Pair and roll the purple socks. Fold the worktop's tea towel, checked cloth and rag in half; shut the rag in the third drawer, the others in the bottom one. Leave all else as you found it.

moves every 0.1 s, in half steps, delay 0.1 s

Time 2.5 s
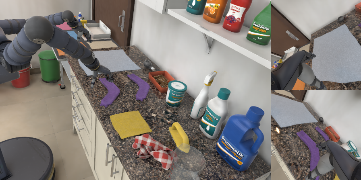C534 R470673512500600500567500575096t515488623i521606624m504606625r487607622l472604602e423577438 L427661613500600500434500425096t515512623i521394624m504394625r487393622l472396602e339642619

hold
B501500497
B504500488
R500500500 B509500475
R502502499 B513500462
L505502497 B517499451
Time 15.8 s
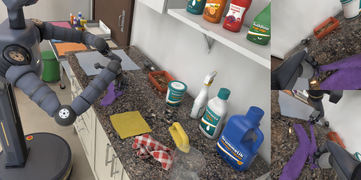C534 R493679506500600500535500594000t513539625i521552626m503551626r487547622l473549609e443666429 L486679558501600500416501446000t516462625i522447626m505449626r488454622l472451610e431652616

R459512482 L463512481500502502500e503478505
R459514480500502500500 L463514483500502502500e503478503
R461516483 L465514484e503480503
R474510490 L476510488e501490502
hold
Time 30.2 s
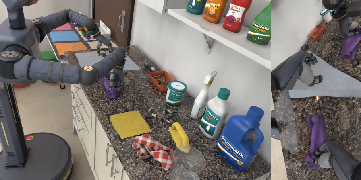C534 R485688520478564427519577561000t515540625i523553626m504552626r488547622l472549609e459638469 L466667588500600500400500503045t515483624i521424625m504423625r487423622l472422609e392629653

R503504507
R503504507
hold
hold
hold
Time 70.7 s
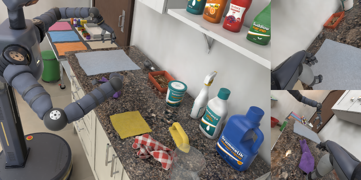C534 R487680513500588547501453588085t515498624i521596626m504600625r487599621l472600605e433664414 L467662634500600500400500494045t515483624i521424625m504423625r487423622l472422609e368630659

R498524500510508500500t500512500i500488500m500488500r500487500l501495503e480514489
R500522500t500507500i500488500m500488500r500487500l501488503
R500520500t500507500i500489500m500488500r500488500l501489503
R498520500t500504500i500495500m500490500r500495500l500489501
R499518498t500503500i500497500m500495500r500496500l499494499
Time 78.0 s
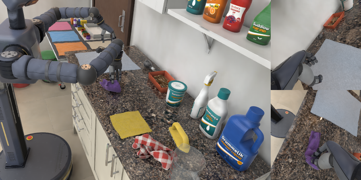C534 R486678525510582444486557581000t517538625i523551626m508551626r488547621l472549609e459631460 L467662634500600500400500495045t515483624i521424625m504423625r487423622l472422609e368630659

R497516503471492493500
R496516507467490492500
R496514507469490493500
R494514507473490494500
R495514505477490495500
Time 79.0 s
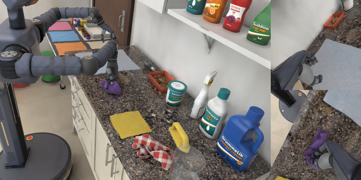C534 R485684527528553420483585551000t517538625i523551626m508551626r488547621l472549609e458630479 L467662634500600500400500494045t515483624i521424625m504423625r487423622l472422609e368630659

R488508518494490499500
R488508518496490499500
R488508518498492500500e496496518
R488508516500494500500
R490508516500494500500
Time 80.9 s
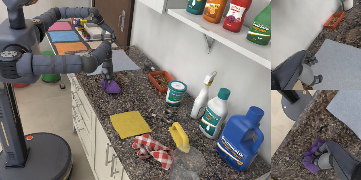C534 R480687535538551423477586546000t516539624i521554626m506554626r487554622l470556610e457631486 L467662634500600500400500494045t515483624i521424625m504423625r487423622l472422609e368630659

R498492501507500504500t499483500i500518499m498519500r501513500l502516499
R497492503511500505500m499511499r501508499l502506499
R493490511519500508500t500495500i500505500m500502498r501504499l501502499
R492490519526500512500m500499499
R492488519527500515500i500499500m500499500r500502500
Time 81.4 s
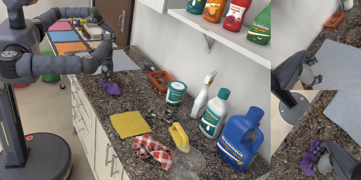C534 R479686537535562430473579556033t515523624i521571625m504571625r488569622l472571609e458631483 L467662634500600500400500494045t515483624i521424625m504423625r487423622l472422609e368630659

R493488513529500515500
R497486503530500513500
R501486496530500513500
R503486495529502515500
R504486493527502515500
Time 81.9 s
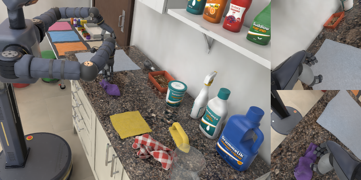C534 R478683540524584452463554576032t515523624i521570625m504570625r488571622l472572609e459635470 L467662634500600500400500494045t515483624i521424625m504423625r487423622l472422609e368630659

R504486493528502513500e501514453
R504486491528502513500e499516452
R505484487530504513500e497518450
R506484483529504515500
R509484479529504515500
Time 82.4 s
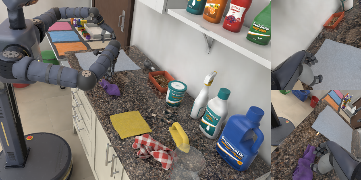C534 R478679538512596476461527588032t515523624i521570625m504570625r488571622l472572609e459640457 L467662634500600500400500494045t515483624i521424625m504423625r487423622l472422609e368630659

R509484478530504513500
R511484472530504513500
R511484470528504513500
R508490481519504508500
R503496495
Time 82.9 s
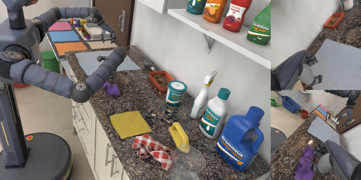C534 R481675532501600499462501593032t515523624i521570625m504570625r488571622l472572609e456646446 L467662634500600500400500495045t515483624i521424625m504423625r487423622l472422609e368630659

hold
hold
hold
R509502478507504504500t500495500i500505500m500505500r500505500l500505500
R520504458515508506500t500487500i500513500m500514500r500512500l500514500
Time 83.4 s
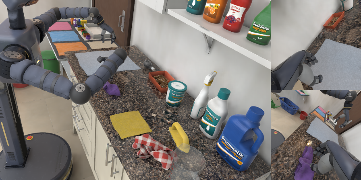C534 R481675532500600501463499593032t515523624i521570625m504570625r488571622l472572609e455647445 L467662634500600500400500494045t515483624i521424625m504423625r487423622l472422609e368630659

R524506452519510507500t500485500i500515500m500515500r500515500l501514500
R522506458519508507500
R518508467521508507500t500495500l500504500e480520462
R514512475523508507500i500501500
R509516479525506508500
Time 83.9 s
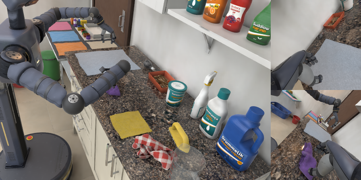C534 R486677522494597521472478593063t515508624i521586625m504585625r488586622l472588609e449654432 L467662634500600500400500494045t515483624i521424625m504423625r487423622l472422609e368630659

R506520483527506508500
R505526487531506509500
R505530489529504509500
R501530494519502505500
R500526500510502502500
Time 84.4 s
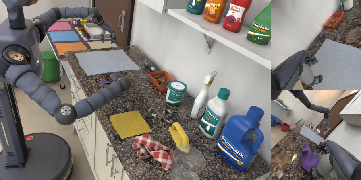C534 R487684519489589544478454586063t515508624i521586625m504586625r488586622l472588609e443665428 L467662634500600500400500494045t515483624i521424625m504423625r487423622l472422609e368630659

R500522502
R499520504
R499518504
R499516506
hold
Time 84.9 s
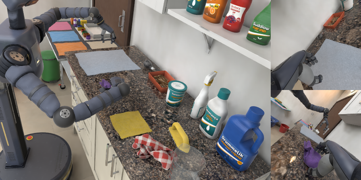C534 R487689520489588546479453586063t515508624i521586625m504586625r488586622l472588609e442668429 L467662634500600500400500494045t515483624i521424625m504423625r487423622l472422609e368630659

hold
hold
R498502500502500500500t500505500i500495500m500496500r500496500l500496500
R498502500504500501500t500506500m500495500r500495500l500495500
R500504500506500501500i500495500
R502502500506500501500t500505500i500495500m500495500r500495500l500496500
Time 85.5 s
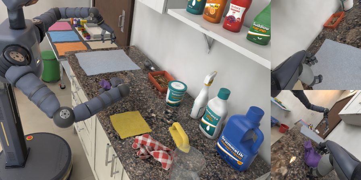C534 R487689521488588547479452585056t515512624i521582625m504583625r488583622l472585610e441669429 L467662634500600500400500494045t515483624i521424625m504423625r487423622l472422609e368630659

R500502500504500501500t500504500i500495500m500495500r500495500l500496500
R498502501504500501500t500504500i500495500m500495500r500495500l500496500
R498502501504500501500t500504500i500495500m500495500r500495500l500496500
R500502502504500501500t500504500i500495500m500495500r500495500l500496500
R500502502504500501500i500495500m500495500r500494500l500496500
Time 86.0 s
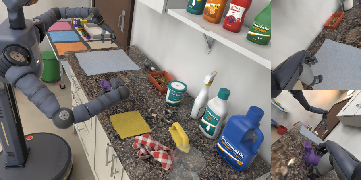C534 R487690521487585551479448583043t515518624i521575625m504576625r488576622l472579609e440670429 L467662634500600500400500494045t515483624i521424625m504423625r487423622l472422609e368630659

Rt500503500i500495500m500495500r500494500l500496500
R499500504502500500500t500503500i500495500m500495500r500494500l500495500
R499500504t500504500i500495500m500495500r500494500l501495500
R499502504502500500500t500504500i500495500m500495500r500494500l501495500
R499502504t500504500i500495500m500495500r500494500l500495500
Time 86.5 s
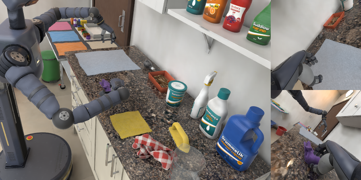C534 R487690522487584552480446582031t515522624i521567625m504568625r488567622l472572609e440671430 L467662634500600500400500494045t515483624i521424625m504423625r487423622l472422609e368630659

R499500504t500504500i500495500m500495500r500494500l500495500
R499500506t500504500i500495500m500495500r500494500l500495500
R498500508t500504500i500495500m500495500r500494500l500494500
R496500509t500505500i500495500m500495500r500494500l500494500
R496500509t500505500i500494500m500495500r500494499l500494500
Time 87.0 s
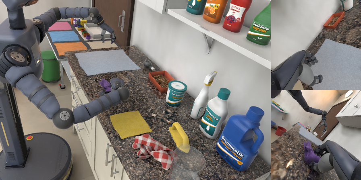C534 R486690523487584553480445581017t515528624i521560626m504560625r488557622l472563609e440672431 L467662634500600500400500494045t515483624i521424625m504423625r487423622l472422609e368630659

R498500510t500505500i500494500m500495500r500494499l500494500e504494501
R499500506t500505500i500493500m500495500r500494500l500494500
Rt500506500i500493499m500494500r500495500l500494500
Rt500507500i500492498m500494500r500496500l500494500
Rt500504499i499492498m500493499l501494500
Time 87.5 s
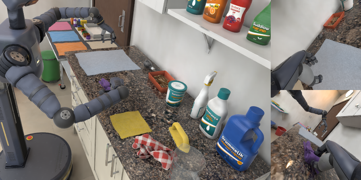C534 R486690525487584553480446581009t515531625i522554627m504554626r487550622l472555610e441671431 L467662634500600500400500494045t515483624i521424625m504423625r487423622l472422609e368630659

Rt501512497m500496498
Rt502526492i498486495m501492496r500499500
Rt504539484i498481491m501490494
Rt505542481i497479490m501488494
Ri497478489
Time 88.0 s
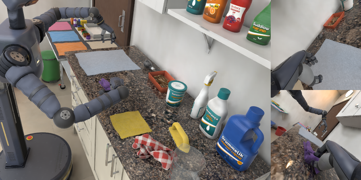C534 R486690525487584553480445581005t515532626i521551626m504552626r487548622l473549610e441671431 L467662634500600500400500494045t515483624i521424625m504423625r487423622l472422609e368630659

hold
Rt505540481i497476489
R500496500494498499500
R500488502481496495500m504487493
R499480504471496491500
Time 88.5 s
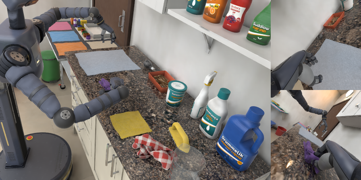C534 R486690525487586550479448583004t514533625i521552626m501552626r487548622l473549610e442669431 L467662634500600500400500494045t515483624i521424625m504423625r487423622l472422609e368630659

R499478504469496491500
R497478503467496490500
R497480503467496490500
R499482504467496490500
R499484504469496491500
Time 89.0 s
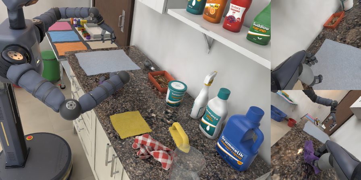C534 R486685525493597522472477593004t514533626i521552626m502551626r487547622l473549610e449657435 L467662634500600500400500494045t515483624i521424625m504423625r487423622l472422609e368630659

R497484505469496491500
R497488503468496488500
R499488506468494488500
R499490506468494488500e519452531
R496490507470494489500e518456535
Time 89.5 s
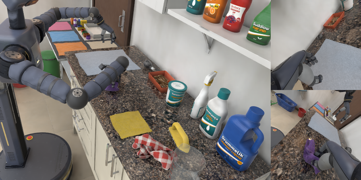C534 R486682525502600496468504595004t514533626i521551626m502551626r487547622l473549610e454649441 L467662634500600500400500494045t515483624i521424625m504423625r487423622l472422609e368630659

R496490507470496489500
R494492509470496489500t505541480
R496492509468494486500
R496494509468494486500
R494496509468494486500
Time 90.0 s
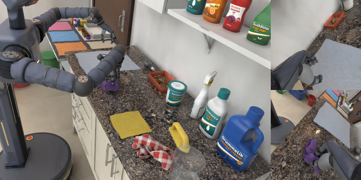C534 R485680526513594468465534587003t514533626i521551626m502550626r487547622l473549610e458639451 L467662634500600500400500494045t515483624i521424625m504423625r487423622l472422609e368630659

R494496509470494487500
R493496511470494487500
R493498511470494487500
R493500511468494486500
R496500509474496488500
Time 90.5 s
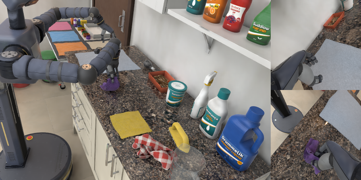C534 R484678528527577443467564570003t514533626i521551626m502550626r487547622l473549610e459631467 L467662634500600500400500494045t515483624i521424625m504423625r487423622l472422609e368630659

R497500505
hold
hold
hold
hold
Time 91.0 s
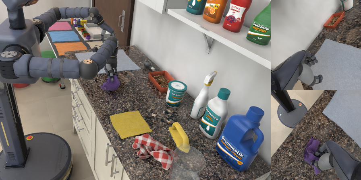C534 R484678528531571437469571564003t514533626i521551626m502550626r487547622l473549610e459630469 L467662634500600500400500495045t515483624i521424625m504423625r487423622l472422609e368630659

hold
hold
hold
hold
hold
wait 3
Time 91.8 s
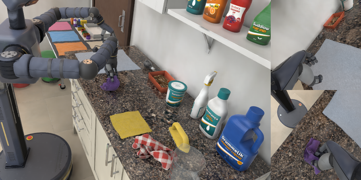C534 R484678528531571437469570564003t514533626i521551626m502550626r487547622l473549610e459630469 L467662634500600500400500494045t515483624i521424625m504423625r487423622l472422609e368630659

R497506505485498492500
R491512512474496488500
R488514518470496487500e493488558
R490512516474496488500
R490510514482496490500
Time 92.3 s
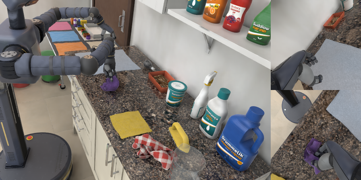C534 R483680531538556427474583550003t514533626i521551626m502550626r487547622l473549610e459629477 L467662634500600500400500494045t515483624i521424625m504423625r487423622l472422609e368630659

R491510512491496494500
R491508512497496497500
R490508514
R488506518500496500500
R488506518
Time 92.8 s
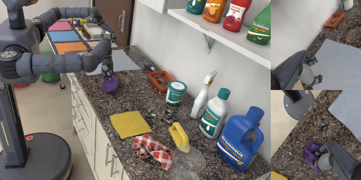C534 R480682534542550424476587544003t514533626i521551626m502550626r487547622l473549610e457629485 L467662634500600500400500494045t515483624i521424625m504423625r487423622l472422609e368630659

R488504518500498500500
R488506516500498500500
R488506516
R490508516
R490508516502500500500
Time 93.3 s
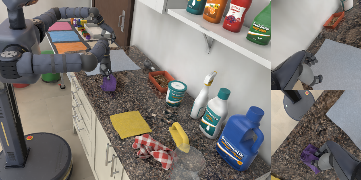C534 R477684539544550425475586544003t514533626i521551626m502550626r487547622l473549610e456631489 L467662634500600500400500494045t515483624i521424625m504423625r487423622l472422609e368630659

R490510514
R491510512503500503500
R491510512503500503500
R492506508
hold
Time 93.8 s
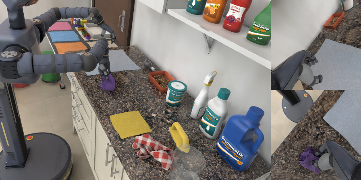C534 R475686543543553426474585546003t514533626i521551626m502550626r487547622l473549610e455632491 L467662634500600500400500494045t515483624i521424625m504423625r487423622l472422609e368630659

hold
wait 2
R500498498502500500500t505540481i498478489
Rt504529488i499488495m502496497r500505500l499505500
R500496500503500503500t501508496i500504499m501509499r500513501l498513501
R500496500505500503500t500492499i500515500m501518500r499521500l499519500
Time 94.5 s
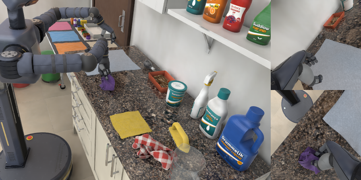C534 R475686543543554427473584546003t514533626i521551626m502550626r487548622l473549610e455632491 L467662634500600500400500494045t515483624i521424625m504423625r487423622l472422609e368630659

R500496500505500503500t500488500i500517499m501514500r500516500l500516500
R500494502507500504500t501487500i500517498m502515499r501508499l501509499
R496492509515502508500t501494500i500508499m501506500r501505500l501507499
R492490515522502513500t500499500i500502500
R490490516527504517500i500498501m500499501r500503500
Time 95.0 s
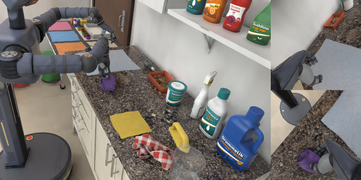C534 R474685545539563433469578555035t515522624i521572625m504571625r488568622l472570609e456633487 L467662634500600500400500494045t515483624i521424625m504423625r487423622l472422609e368630659

R493488513531506518500m500499500e509508463
R496486507531506516500e510504459
R500486500527504515500e508508457
R501486494527504515500
R504484493527504515500
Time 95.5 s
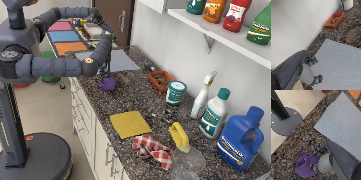C534 R472682548526583451462555574032t515523625i521570626m504570625r488570622l472573609e459636476 L467662634500600500400500494045t515483624i521424625m504423625r487423622l472422609e368630659

R504484493527504515500
R504484491528506513500
R505482489530506513500
R505482487530504513500
R506480483528504513500
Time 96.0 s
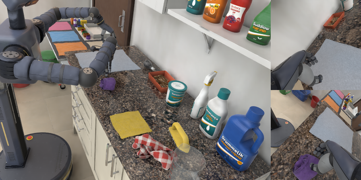C534 R473678546513596474460528587032t515523625i521570626m504570625r488570622l472573609e459641463 L467662634500600500400500495045t515483624i521424625m504423625r487423622l472422609e368630659

R507480481528504513500
R509480479530506513500
R509480478528506513500
R506486483517502508500
R501496494505500503500
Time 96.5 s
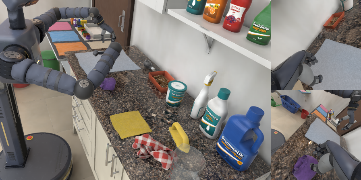C534 R474673542501600500462501593032t515523625i521570626m504570625r488570622l472573609e457648452 L467662634500600500400500494045t515483624i521424625m504423625r487423622l472422609e368630659

hold
hold
R500500500
hold
R500500498t500492500i500508500m500508500r500508500l500507500
